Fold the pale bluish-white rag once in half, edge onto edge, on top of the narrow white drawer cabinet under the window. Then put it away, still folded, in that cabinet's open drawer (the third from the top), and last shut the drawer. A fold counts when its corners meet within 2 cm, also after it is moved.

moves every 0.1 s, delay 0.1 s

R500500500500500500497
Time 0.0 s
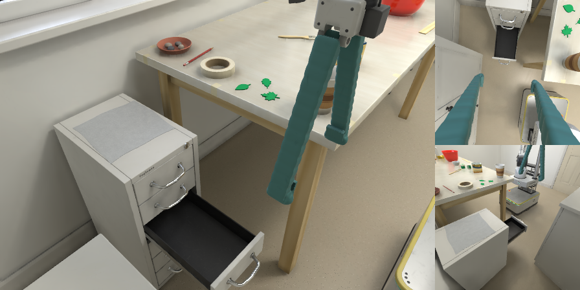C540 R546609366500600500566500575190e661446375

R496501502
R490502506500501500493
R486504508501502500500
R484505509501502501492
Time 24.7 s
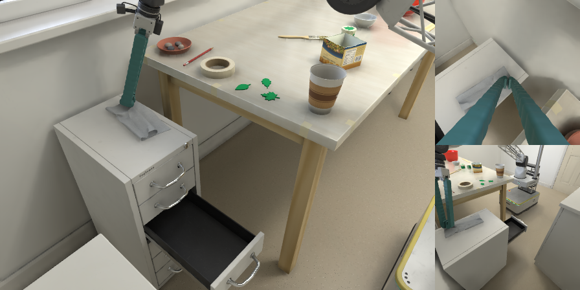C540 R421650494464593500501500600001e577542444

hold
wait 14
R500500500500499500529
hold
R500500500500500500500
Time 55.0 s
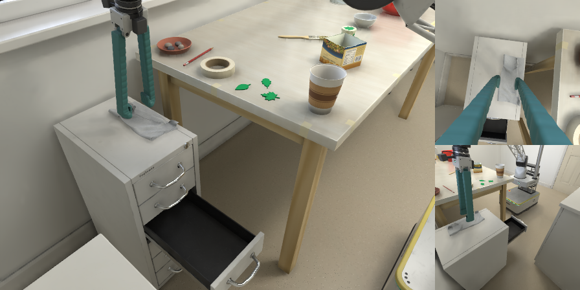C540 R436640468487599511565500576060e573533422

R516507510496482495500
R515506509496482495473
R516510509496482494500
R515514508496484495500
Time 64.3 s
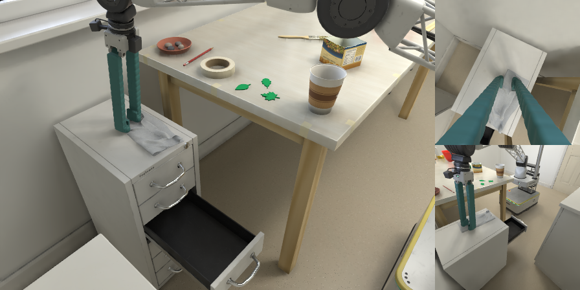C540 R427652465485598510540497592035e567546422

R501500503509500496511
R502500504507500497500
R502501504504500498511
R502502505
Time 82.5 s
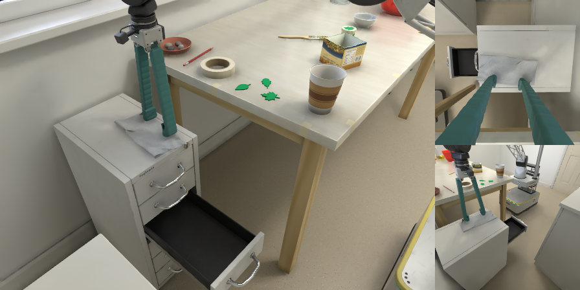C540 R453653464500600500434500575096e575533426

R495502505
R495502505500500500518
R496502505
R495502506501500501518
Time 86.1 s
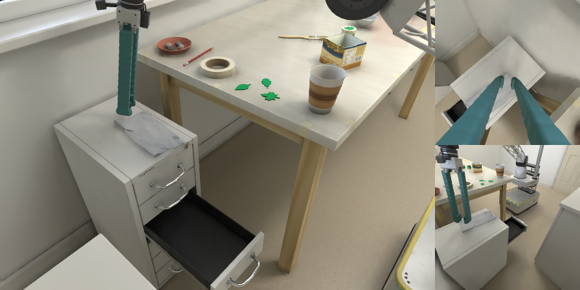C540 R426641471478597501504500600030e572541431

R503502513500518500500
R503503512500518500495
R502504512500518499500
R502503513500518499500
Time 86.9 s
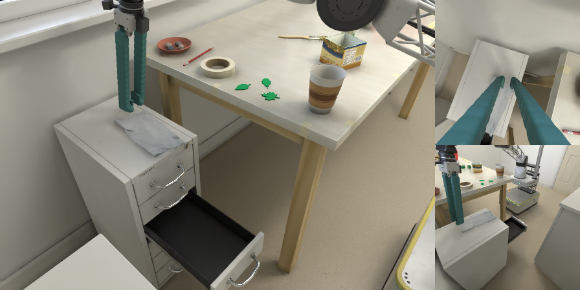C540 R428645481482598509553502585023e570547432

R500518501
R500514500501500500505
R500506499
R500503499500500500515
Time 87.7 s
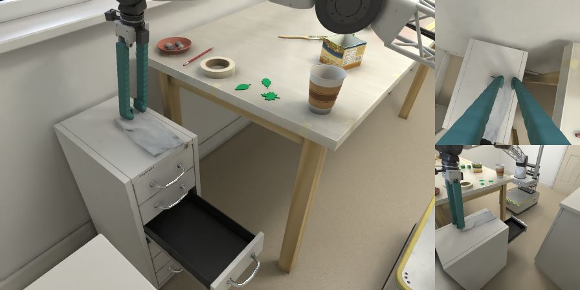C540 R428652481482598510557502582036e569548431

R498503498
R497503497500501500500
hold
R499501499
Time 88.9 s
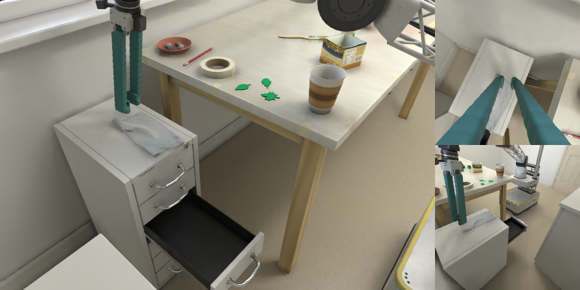C540 R426642476480598508539500592025e570544429

R500497489500481501500
R500497489500482500500
R500497494500489500500
hold
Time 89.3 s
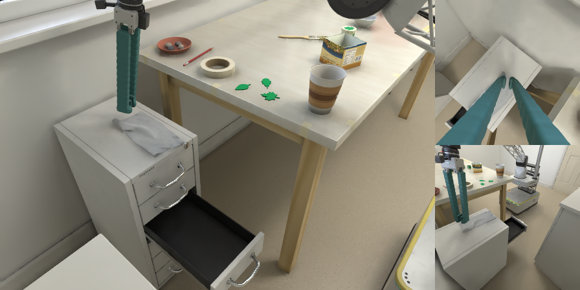C540 R426640471478597503513500599012e572539429

hold
hold
hold
hold
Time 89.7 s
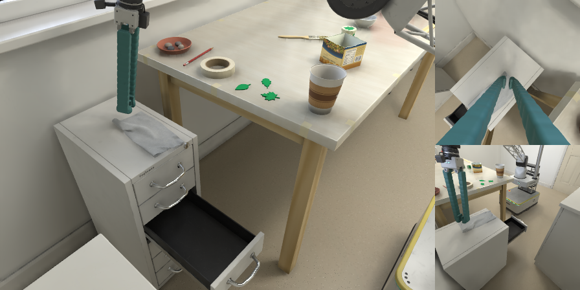C540 R426640470478597502509500600012e572539429

R506507507500497500500
R511515513500495499500
R512519516499495498500
R509521512499496496500
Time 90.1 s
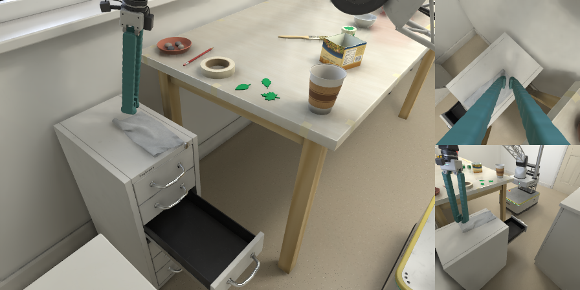C540 R429644474478598501505500600012e574538431

R506519509
R502515506500500498500
R501509505
R500510503501500499504
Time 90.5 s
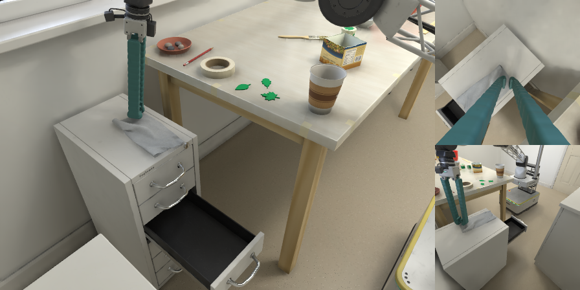C540 R431651478482598500503501600012e572545435

R500504502
hold
hold
hold
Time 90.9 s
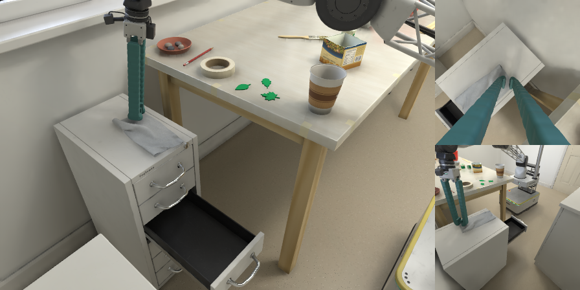C540 R431652478483598501502500600015e571547435

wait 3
R500501501
R500492500499500501500
R499482499499500502504
R497472493500497503500
R494472485500495503508
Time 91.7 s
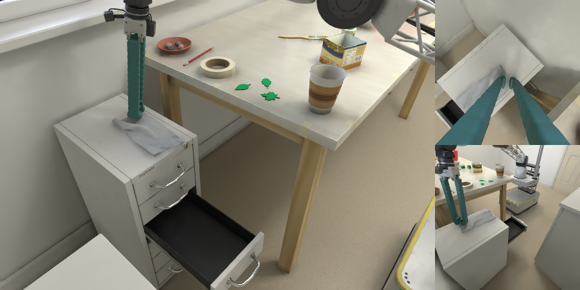C540 R431649478482598500502500600016e572545435

R492478480500493503500
R492487480500493502500
R495493487500495501500
hold
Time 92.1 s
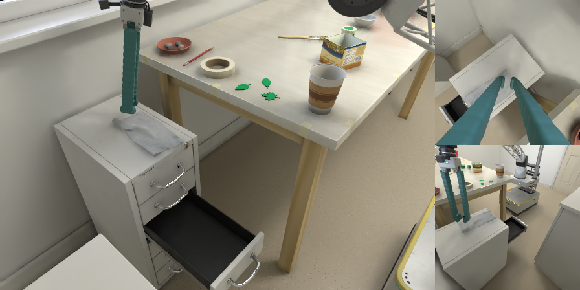C540 R428640471478598499494500600024e573539432

hold
hold
hold
hold
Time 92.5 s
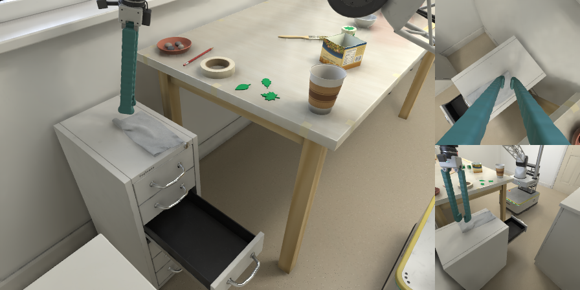C540 R428640470478597498492500600024e573539431

hold
R500501501500508501500
R499502502499516501497
R499502502499519501500
R499505503500519501496
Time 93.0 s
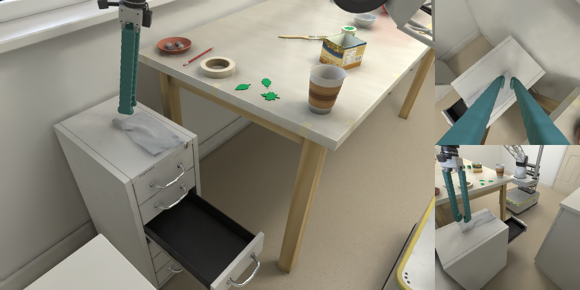C540 R427640470477597500503501600024e574536430

R499502503500519501500
R499502503500519501500
R498504503500519501500
R499503503500519501497
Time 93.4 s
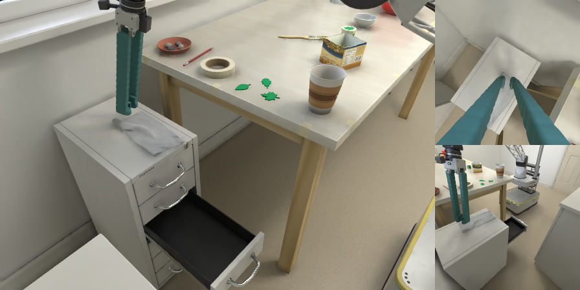C540 R427642471476597506530502595020e574534427

R499504503500519501500
R499505503500519501500
R498505502500519501500
R499507503500518501500
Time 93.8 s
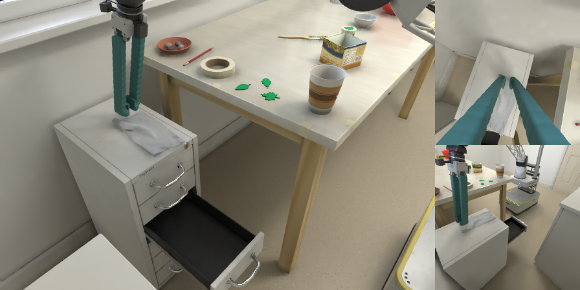C540 R426643473477597512556503583017e573534425

R499512503500515501500
R500516502500511501500
R500519501500506500500
R500516500500502500508
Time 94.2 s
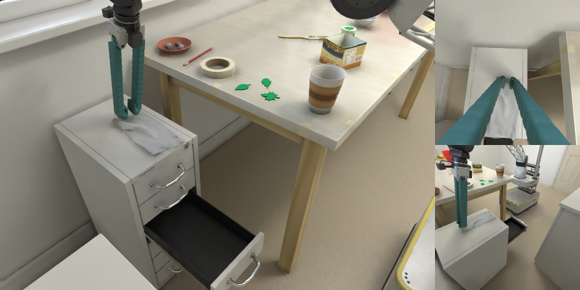C540 R426648474479597516572504569017e571538423

R500509499
R499502499500500500519
R498503498501500499500
R497503497501499499524
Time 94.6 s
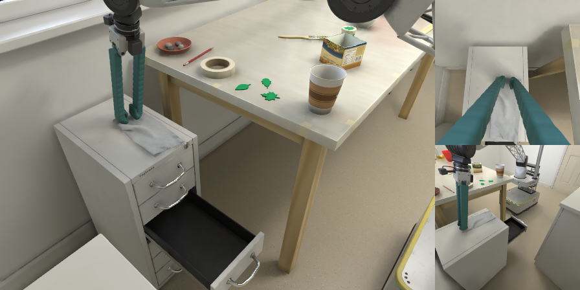C540 R426652473480597517574504567022e570539423

R496503496501499499500
R496503496501500499518
R495503495
R495502496
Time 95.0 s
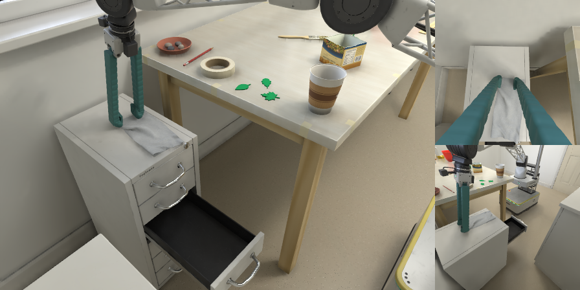C540 R424652472482597518574501568051e568545421

R495502496
R495502496
R497503498501500500500
R498502499501500499500
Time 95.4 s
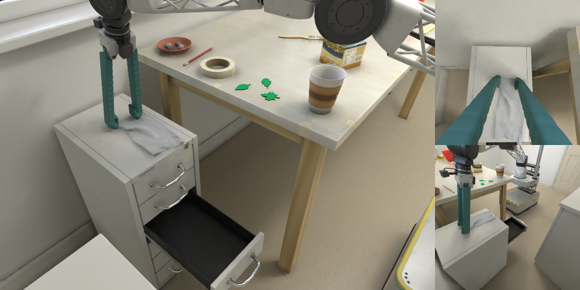C540 R422652470482597519574500568057e566549420

R499491499
R500478500499499501500
R504469497499494501500
R509472494499489499500
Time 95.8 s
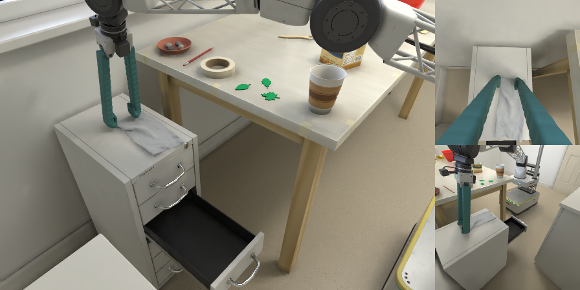C540 R422649470483597519573499568057e565551419

R513482491499484498500
R514491491499482497500
R515495490499482497500
R515499489499482496500
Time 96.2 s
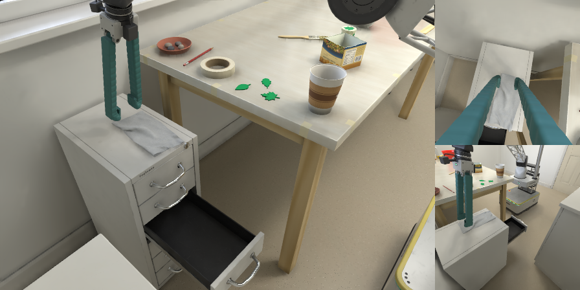C540 R426640466481597515558498582057e571537419

R515497489500481496500
R515498490500481496500
R515498489499481496500
R515497489499482496500
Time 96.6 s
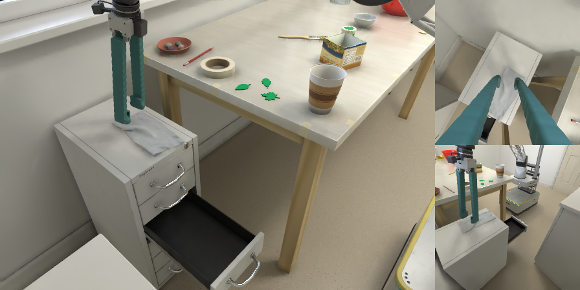C540 R432640462483598510533496594057e575529419

R515499490500482496500
R515498489500482496500
R514497489500481496500
R515499489500481496500
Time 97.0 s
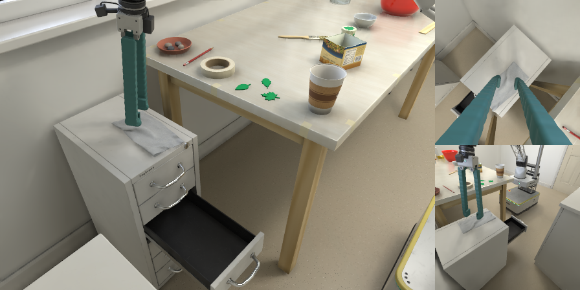C540 R439639457486599506507495600057e578523419

R515498490499482496500
R515497490499482496500
R515499490500482496500
R515497489500481496500
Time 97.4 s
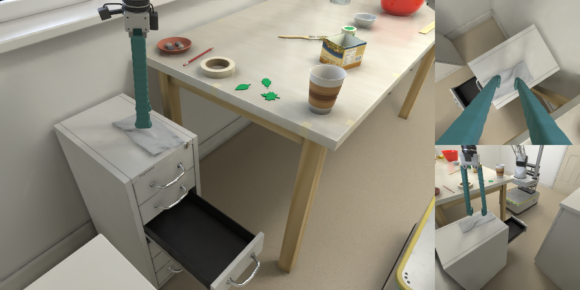C540 R445638453490599503479495598057e579520418

R515497489500481496500
R515499490500482495500
R515499490500482496500
R515499490500482496500
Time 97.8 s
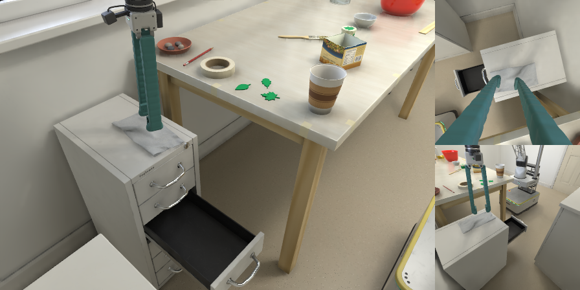C540 R451637448494600501453497588057e581518417

R514497491500483496500
R511498492500485496500
R507499495
R503499497499497499500
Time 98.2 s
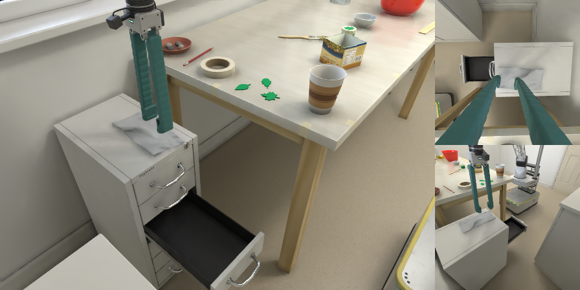C540 R456637444499600500433499574057e581516415

hold
hold
hold
R500509501500500500497
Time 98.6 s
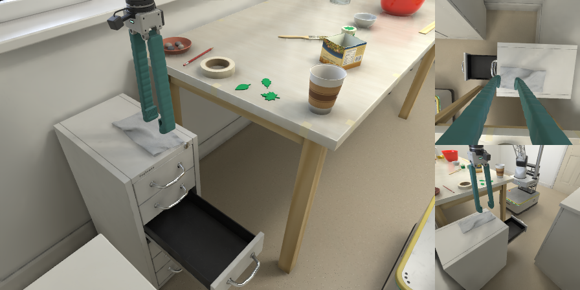C540 R457637444500600500431500572057e581516415

R500518501500500500494
R501525501
R501525501500499500500
R500523501500499500496
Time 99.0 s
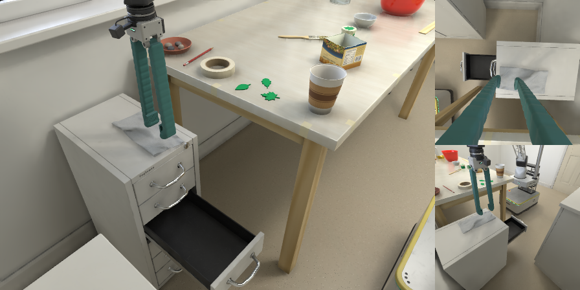C540 R457643444500600500431501572054e580518415

R500519500
R500514500
R500511500
hold
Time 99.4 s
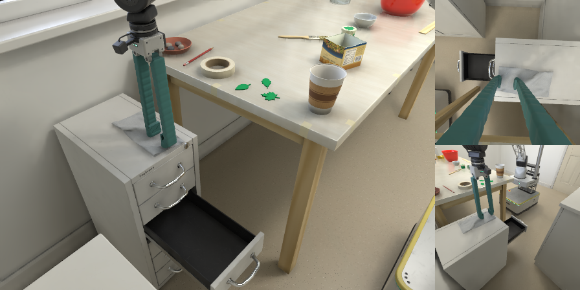C540 R457652444501600499430501572050e579520416

R501502500
R501502500500500501490
R500502500501500501490
R500502500501500500490
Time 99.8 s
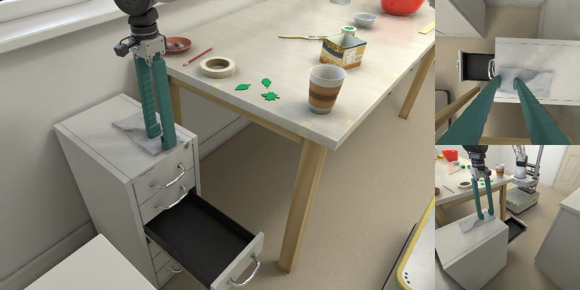C540 R457653444500600499430500572050e579520416

R500502500500500500490
R500502500500500500490
R500502500500500500490
R500502500500500500490
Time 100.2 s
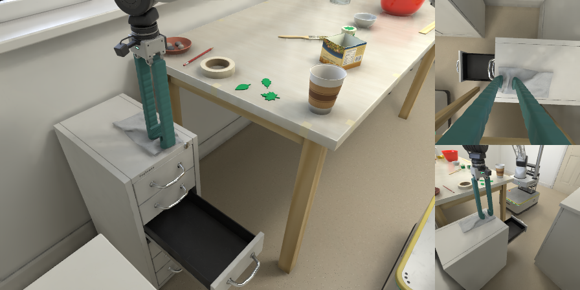C540 R457653444500600500430500572035e579520415

R500502501500500500490
R500502500501500500490
R500502500501500500490
R500502500500500501492
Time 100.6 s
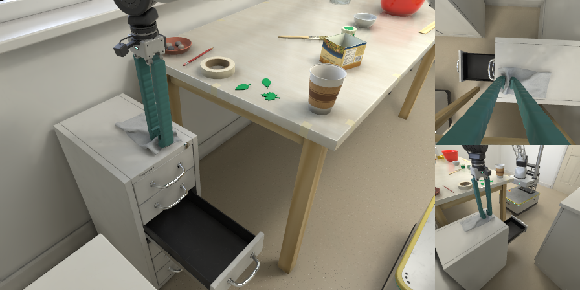C540 R457653444501600500430501572016e579520415

R500502501500500501495
hold
hold
hold
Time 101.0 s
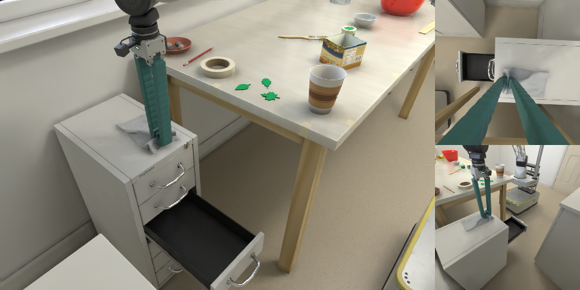C540 R457653444500600500430500572003e579519415

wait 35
R501496500
R501486499
R502477499
R502474499
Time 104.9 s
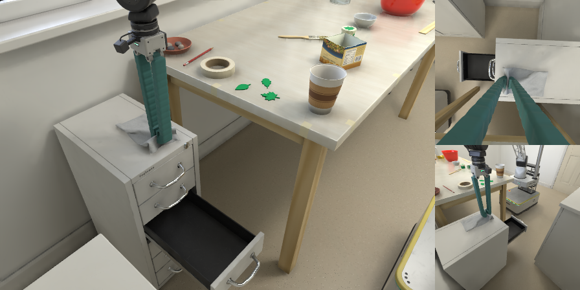C540 R457649444500600500430500572003e580518415

R501480499
hold
R500498500
hold
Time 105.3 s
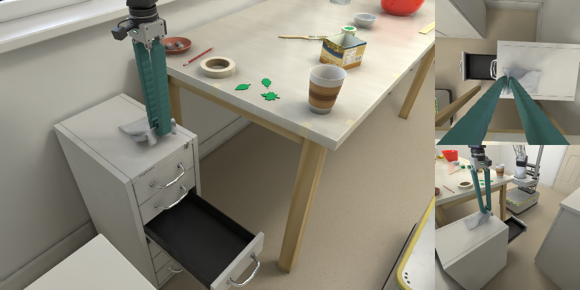C540 R458643444500600500430500572003e582515414

hold
R500497499
R502488498
R504475495501499501500
R506461493502499502500
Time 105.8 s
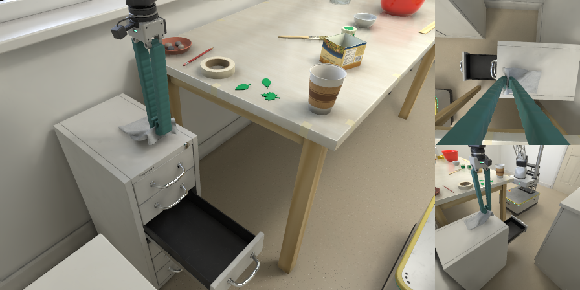C540 R458641443500600500430500572003e582515414

R508452491503499502500
R509448490503498502500
R510449488502498502500
R512452483502499502500
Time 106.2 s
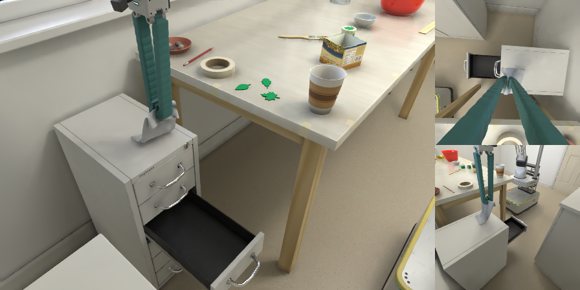C540 R461622439496600504429495570003e590502409

R516457476502499501500
R521467467501498500500
R525478462500498499500
R528490458499498498500
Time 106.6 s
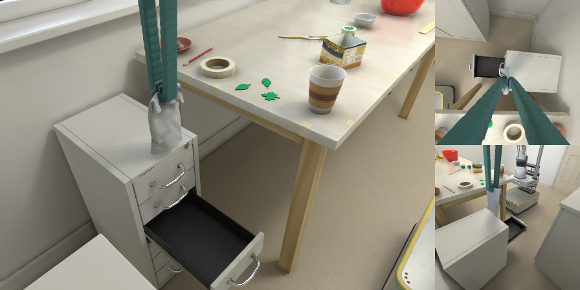C540 R467605430493600506427491568003e600488402

R528500456498498498500
R526515459
R522527464498499498500
R515542477
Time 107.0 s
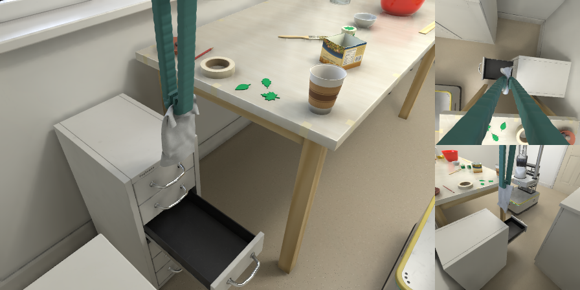C540 R478605412494600505426492566003e610478393

R507551489
R502556498
R500556500499500500500
R500556501
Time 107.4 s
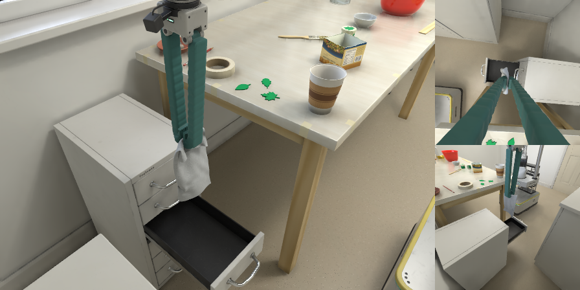C540 R482625405496600505425494566003e608479390

R499556501500500501500
R498555502501500502500
R497553503502500503500
R495549505503500504500
